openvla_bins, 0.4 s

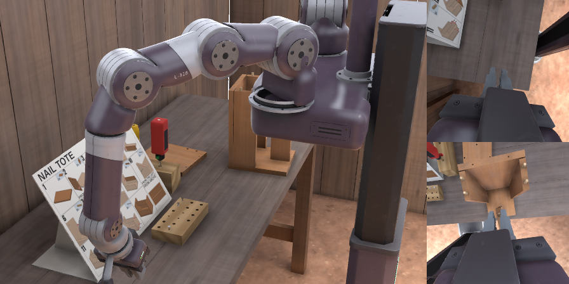R 212 -216 1853, -40 77 50, 29 -41 86, 14. L -166 274 1248, 17 57 80, 93 16 -32, 13. Base. Camera 1663, 0 -91 -42

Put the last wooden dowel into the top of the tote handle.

128 127 128 128 128 129 39 128 128 128 128 128 128 34 128 128 128
